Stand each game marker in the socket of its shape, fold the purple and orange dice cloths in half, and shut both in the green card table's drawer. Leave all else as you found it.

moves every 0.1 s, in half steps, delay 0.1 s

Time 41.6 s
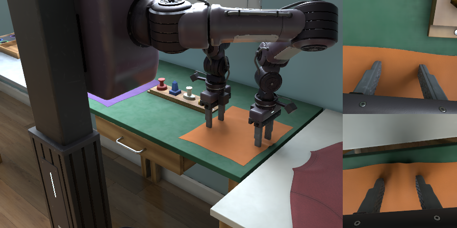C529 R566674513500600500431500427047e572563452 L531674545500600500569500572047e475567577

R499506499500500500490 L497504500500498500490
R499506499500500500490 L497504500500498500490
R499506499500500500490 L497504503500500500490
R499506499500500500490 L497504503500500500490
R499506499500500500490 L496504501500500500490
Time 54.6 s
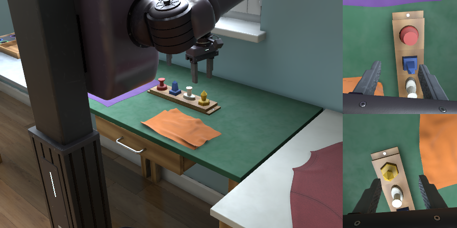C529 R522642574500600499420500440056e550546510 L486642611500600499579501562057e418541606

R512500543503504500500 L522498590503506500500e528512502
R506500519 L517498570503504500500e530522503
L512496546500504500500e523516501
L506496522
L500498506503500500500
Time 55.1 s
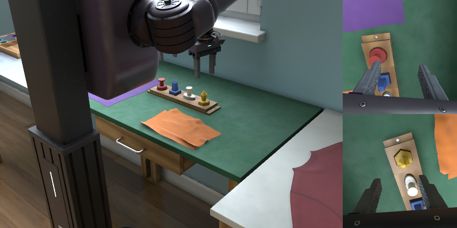C529 R524643579500600500419500441056e547546513 L490642626500600499581501559057e423544607

hold
R500498497
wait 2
R502500496 L502498496
R503500495 L502498493
hold
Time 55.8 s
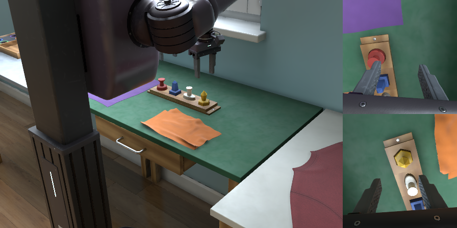C529 R524643579500600500419500441056e547547512 L490642626500600500581500559057e423544607

hold
hold
B499503502
B497511505
B494523510
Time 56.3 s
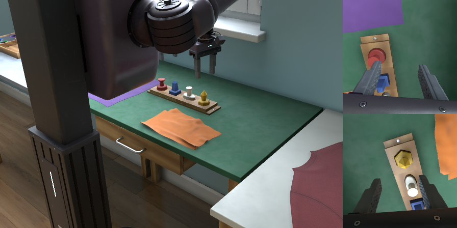C529 R523643579500600500419500441056e545547514 L489642626500600500581500559057e421544607

R493498501499500499500 B491534516
L490500504 B489543521
B487550524
R499498498 B485554525
B485554526
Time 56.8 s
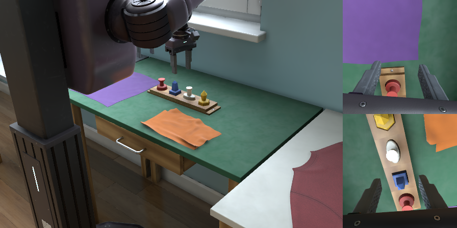C529 R495643595500600500424500435056e520546533 L457643639500600500576500565057e388544616

B486551525
B487546522
B489539519
B492530515
B495519509
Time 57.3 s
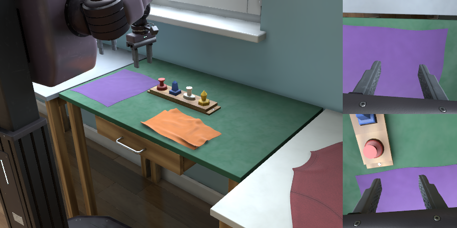C529 R461642611501600500430500429056e493546550 L419642651500600500570500571057e356544622

hold
hold
hold
hold
hold
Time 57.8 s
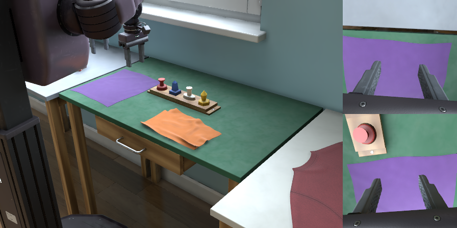C529 R458643612500600500430500428056e492547551 L417642652499600500570500572057e353544623

hold
hold
hold
hold
R497522499 L502522492
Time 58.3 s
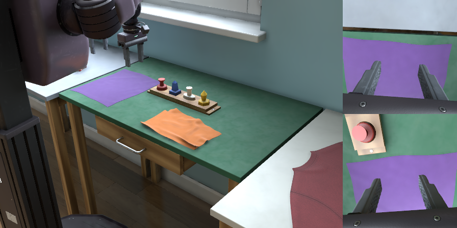C529 R457643612500600500431500428056e491546551 L415642652500600500570500572057e353544623

R491548501 L501548487
R488568503 L502568485500498500500
R487580506 L504578483e518556510
R486586504501498502500 L506586480
R486584504503498501500 L506584480
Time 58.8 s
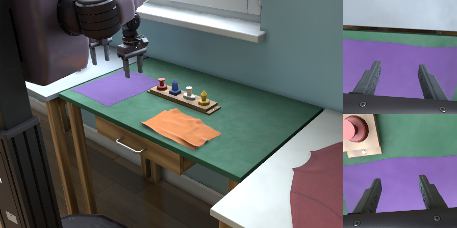C529 R454660613500600499431500428056e487559556 L416659649499600500569500572057e356556625

R491568501 L504566483
R496546500 L501546490
R497528499 L501530494
R499518498 L500518496500498500500
R501508497 L499506498
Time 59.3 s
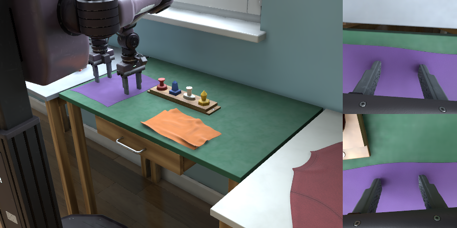C529 R452674614500600500431500427056e483567558 L417674647500600500569500572056e359563625

L499504498
hold
R501506497500500500490 L499504498500500500490
R501506497500500500490 L499504498500500500490
R501506497500500500490 L499504498500500500490
hold
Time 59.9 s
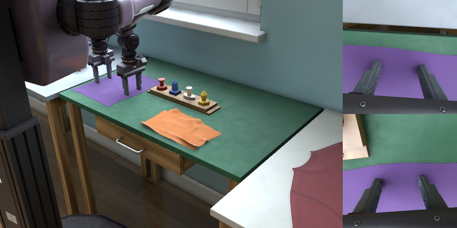C529 R452674614500600500431500427056e483567558 L417674647500600500569500573050e359563625

L499504498500500500490
R502506496500500500490 L499504498500500500490
R502506496500500500490 L499504498500500500490
R502506496500500500490 L499504498500500500490
R502506496500500500490
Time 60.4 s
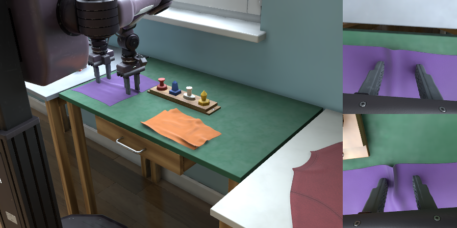C529 R452674615500600500431500427029e483567558 L417674647500600500569500572038e359563625

R501506494500500500490 L499504498500498500490
R501506494500500500490 L499504498500498500490
R502506496500500500490 L499504498500500500490
R502506496500500500490
R502506496500500500495 L499504498500500500490
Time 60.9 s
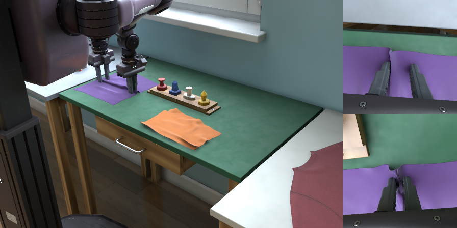C529 R452674615500600500431500427010e483567558 L417674647500600500569500573029e359563625

R502506496500500500495 L499504498500500500490
L499504498500500500490
L499504498500500500490
L499504498500500500495
L499504498500500500495
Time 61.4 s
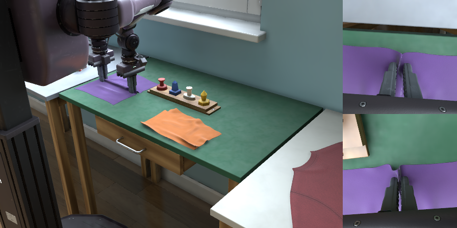C529 R452674615500600500431500427004e483567558 L417674647500600500569500573004e359563625

hold
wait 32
R502492496e499490498 L498490497
R502474496e503480501 L498474497
R501446494e511464498 L499444498
R499422494 L498420497
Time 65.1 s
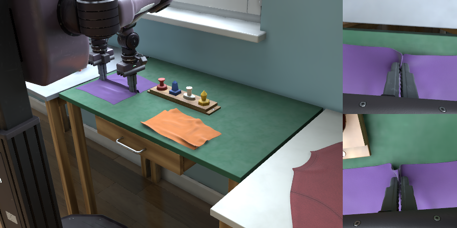C529 R452671615500600500431500427003e485562557 L417671647500600500569500573003e357559625

R499408494500498500500 L497406492500498500500
R499404494 L497404492
R500400496500498500500 L497400495501496502500e487450491
R500402496500496500500 L497402495
R500422496 L497422495498498501500
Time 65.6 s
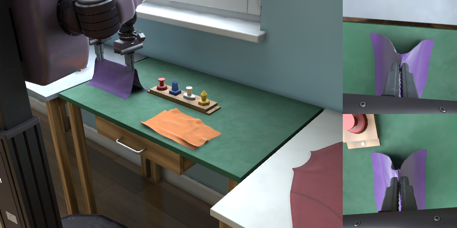C529 R452645614500600501433501426003e488547553 L416644646500600501567499574003e350546623

R500448496e494468494 L500448496
R500476496 L501474497
hold
hold
hold
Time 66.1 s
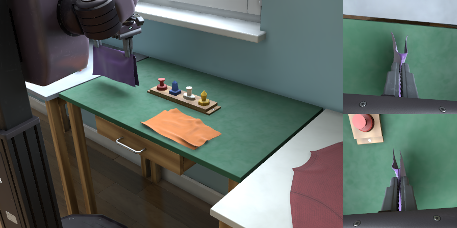C529 R452635614500600500433500426003e488543552 L416635645500600500567500575003e349544622

hold
hold
hold
hold
hold
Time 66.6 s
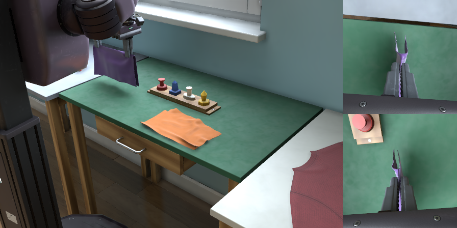C529 R452635614500600500433500426003e488543552 L416635645500600500567500574003e349544622

hold
hold
hold
hold
hold
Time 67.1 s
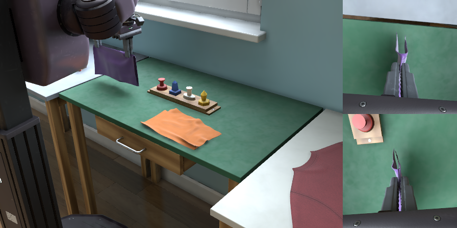C529 R452635614500600500433500426003e488543552 L416635645500600500567500574003e349544622

hold
hold
hold
hold
hold
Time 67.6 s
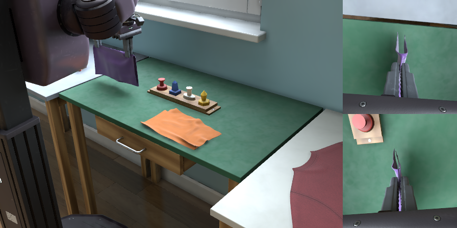C529 R452635614500600500433500426003e488543552 L416635645500600500567500574003e349544622

hold
hold
hold
hold
hold
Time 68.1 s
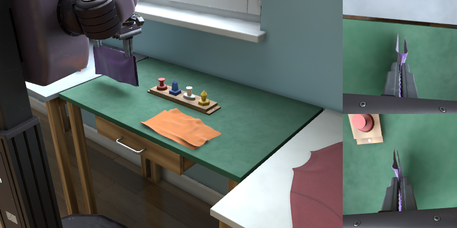C529 R452635614500600500433500426003e488543552 L416635645500600500567500574003e349544622

hold
R514498484 L513500487
R530500469 L530500472
R552502451500500500500 L551500449
R568502436 L567502434
R574502430 L571504429e567496498
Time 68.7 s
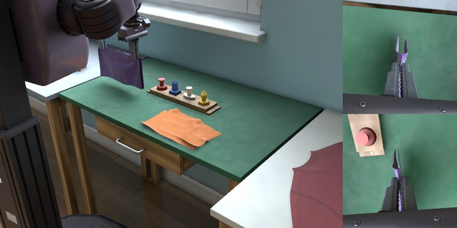C529 R462636604500600500433500426003e499542544 L426636636500600500567500574003e357544623

R572504431 L570502430e572482490
R570506430 L568502432e574486487
R564506432 L563506435e570500487
R542518439 L543518440
R515532446 L515532446
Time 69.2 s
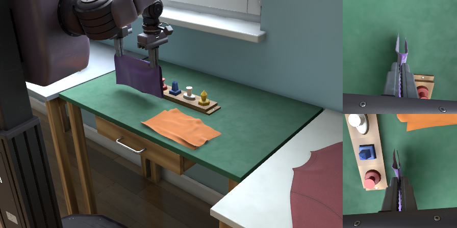C529 R480638586500600501433500425003e514543525 L444638618500600500567500575003e374542620

R486546452e511518491 L485548453
R465556456 L465556456
R457558454 L455558455
R457556454 L455556455
R459554453 L459554453
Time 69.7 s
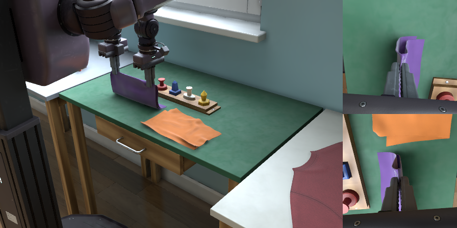C529 R472654573500600500433500426003e516550525 L436653605500600500567500574003e372551622

R459554450 L458554451
R458554451e494532518 L456554452
R459552453 L457554454
R462548458 L460550459
R467542462500500500537 L468542464500500500537
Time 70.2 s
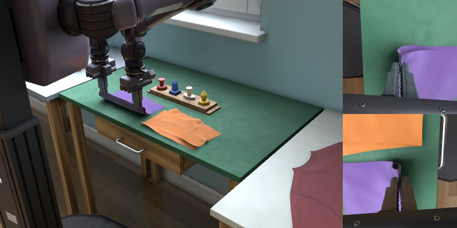C529 R461669560500600500433500426003e515560529 L425669592500600500567500575003e370560624

R479528473 L478528476
R489514486 L489514486
R497506495
R499502498 L499502498
L500500500
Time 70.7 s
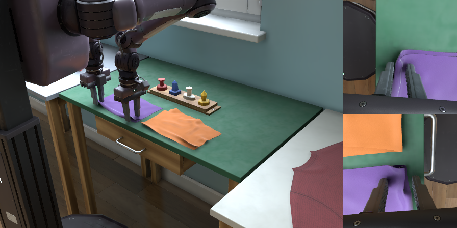C529 R458673557500600500433500426040e514564531 L422673589500600500567500575033e370564624

hold
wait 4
R497498499 L497498499
hold
hold
hold
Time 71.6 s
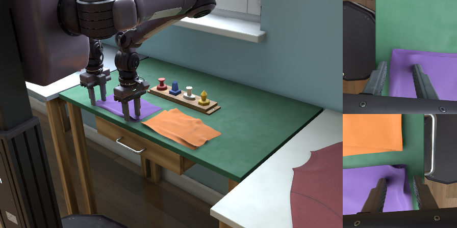C529 R457673557500600500433500426040e514564531 L421673589500600500567500575040e370563624

R495490496 L495490496
R492476495500500500492 L494478494500500500492
R491458501502498499500 L493460500500498500500
R489448516505496497500e492466510 L491446513
R483456548507492493500e475468532 L492448543500496500500
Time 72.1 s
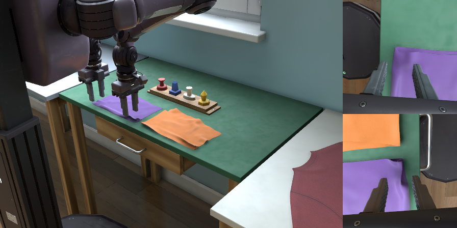C529 R456665558501600502434502425032e513559532 L420665590500600500566500575032e366559624

R475470581513486490500e457478553 L491460572500494500500
R475482596516484488500e449486558 L490468589500494500500
R475488596516486488500e450488552 L491470595500494500500
R480492574513488490500 L489472596500492500500
R486494549510492494500 L490472598500492500500
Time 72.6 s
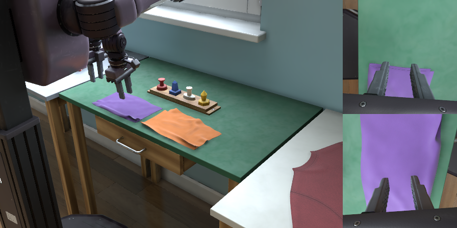C529 R450660582510598515446518418032e501554546 L418656614500600499561500579032e353552624

R493498523 L491474595503492501500
L493478594503492501500
L493486594500492500500e502492499
L491494591500492500500e514496500
L492498571
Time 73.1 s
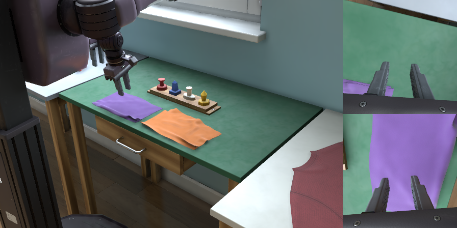C529 R449660585511598517447521418032e499555547 L415651641500600499555500584032e350550624

L495498545503496501500
L498498520
hold
L501498497500500500500
hold
hold
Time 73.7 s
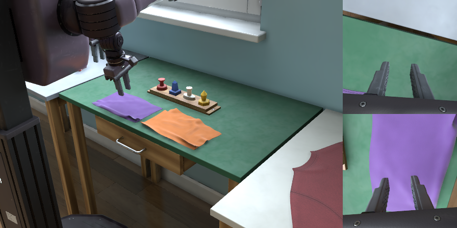C529 R449660585511598517447521418032e499555547 L415651648500600500554500584032e352550624

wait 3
R502498496 L501498494
hold
hold
R501500497
hold
B497499499
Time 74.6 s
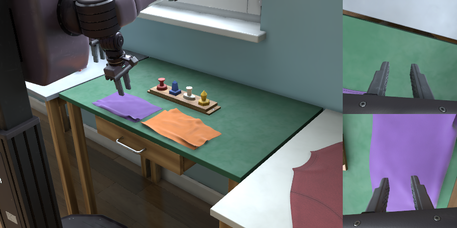C529 R449660585511598517447521418032e499555547 L415651647500600500554500584032e352550624

B488496495
R500498496502498499500 B475491489
B463487483
B453484478
B447482475
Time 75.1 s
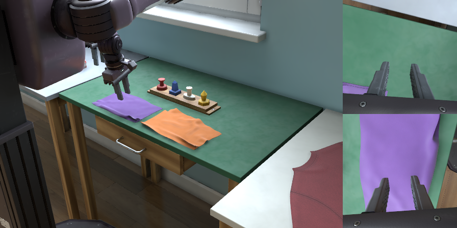C529 R449660570512598517445521419032e497554526 L418651634500600500557500582032e353550610

B444481474
B444481475
B448482476
B455484479
B464488483
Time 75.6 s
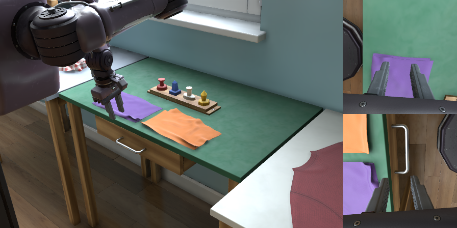C529 R447660533514598517437521425032e491555486 L422651599500600500565500576032e356550583

B475492489
B489496495
hold
hold
hold
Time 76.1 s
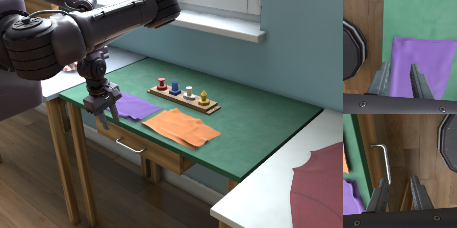C529 R446660523514598516435521427032e489555477 L422651590500600500567500575032e356550577

hold
hold
hold
hold
hold
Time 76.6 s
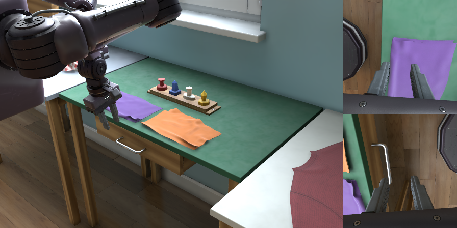C529 R445660523514598516435521427032e489555477 L422651590500600500567500575032e356550577

hold
R505512503503500497500
R511528512507500493500
R518550524512500489500
R525566528515500487500
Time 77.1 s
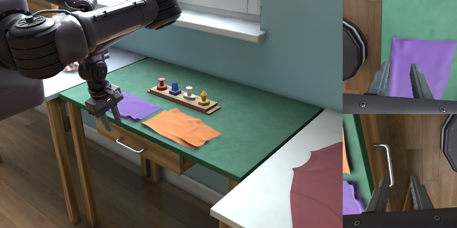C529 R447665525517597519436526428032e487559479 L422651590500600500567500575032e356550577

R526574530513500488500e482546519
R526576530510500491500e482548516
R523574525e493550507
R519566518e499560493
R515554514503500500500e499554490
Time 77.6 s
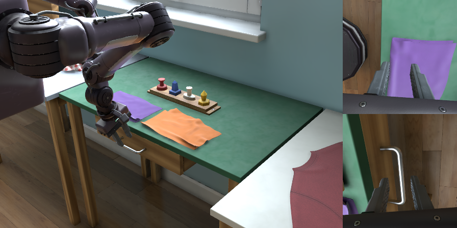C529 R454687534525593527438537431032e484573482 L422651590500600500567500575032e356550577

R512540511e499542490
R508526506e499534490
R505516503e502524490
R503508500
hold
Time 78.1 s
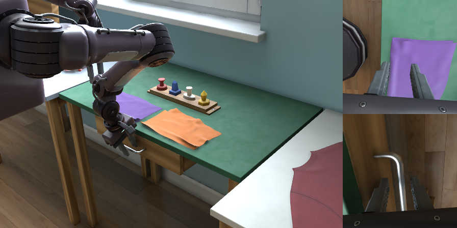C529 R457695536525593528438538431032e484581480 L422651590500600500567500575032e356550577

hold
R499498499500500500468
hold
hold
hold
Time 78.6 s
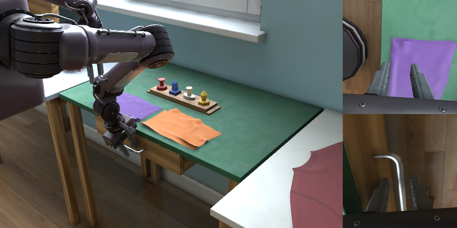C529 R457695536525593528438538431017e484581480 L422651590500600500567500575032e356550577

hold
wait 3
R496498493
R487498482500500500500
R468498461496500504500
R451498442493500507500
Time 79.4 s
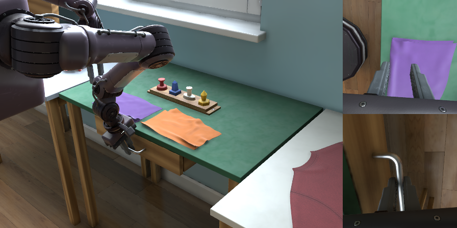C529 R455695534525593528439537431010e484582479 L422651590500600500567500575032e356550577

R438498427490500509500e499512496
R431498419487500512500e499512496
R431500419485500513500e499514496
R431500419485500513500e499516496
R430500418484500515500e496520496
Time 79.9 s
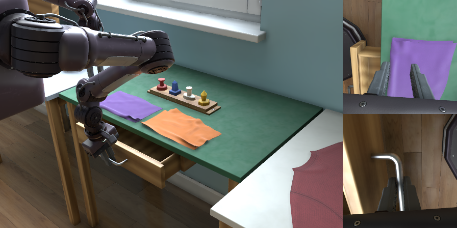C529 R436695513515597517436522427010e484586478 L422651590500600500567500575032e356550577

R430500418484500515500e498522494
R430500418486502515500e490526495
R431500419485502513500e489526496
R438500427487502512500e489526496
R447500437489500512500e490522495
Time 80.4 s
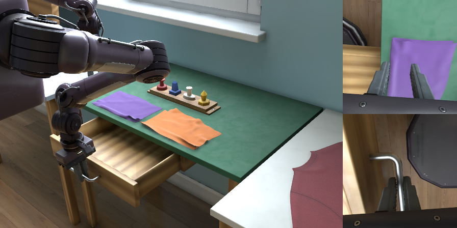C529 R419695494505600505434507425010e480593478 L422651590500600500567500575032e356550577

R463500455
R479500473496502504516
R492500485
hold
hold
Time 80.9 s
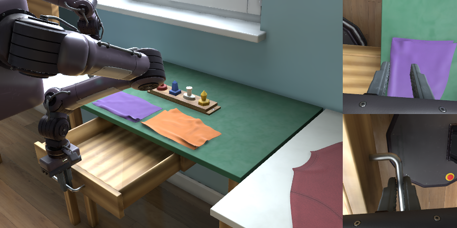C529 R412695486501600501434501425010e479595478 L422651590500600500567500575032e356550577

hold
hold
R501500501
hold
hold
